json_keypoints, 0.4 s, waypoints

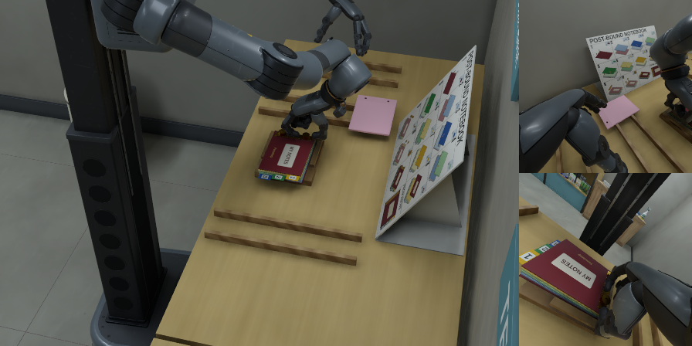R 383 52 44, 2 0 -100, -98 17 -2, 16, tips 17 24 108, 26 69 109, 6 44 74, -13 41 67. L 436 299 158, -17 -45 -88, -96 27 5, 96, tips 17 12 122, 29 -105 124, 6 -107 125, -18 -107 121. Base. Camera 552 -1443 1288, -14 73 -67, 98 17 -2
{"right": {"points": [380.8, 51.8, 163.7, 400.4, 49.2, 44.0, 365.0, 55.4, 43.5], "thumb": [16.9, 23.9, 107.7], "index": [26.0, 68.8, 108.6], "middle": [5.6, 43.9, 74.5], "ring": [-13.1, 40.5, 66.5]}, "left": {"points": [456.6, 352.3, 263.1, 380.1, 314.2, 160.9, 491.6, 283.1, 154.7], "thumb": [17.2, 12.0, 121.7], "index": [29.0, -105.2, 123.8], "middle": [5.6, -106.5, 124.8], "ring": [-18.0, -106.6, 120.8]}, "base": [0.0, 0.0, 0.000]}

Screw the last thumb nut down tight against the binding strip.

{"right": {"points": [378.8, 51.6, 164.5, 397.7, 55.5, 44.7, 363.0, 46.8, 44.3], "thumb": [16.9, 23.3, 107.9], "index": [25.5, 68.8, 108.6], "ring": [-13.2, 40.5, 66.6]}, "left": {"points": [456.0, 352.0, 263.4, 379.7, 313.8, 161.1, 491.3, 282.7, 155.2], "thumb": [17.0, 12.7, 122.0], "index": [28.5, -104.9, 123.9], "middle": [5.6, -107.3, 124.3], "ring": [-18.0, -105.7, 121.3]}}
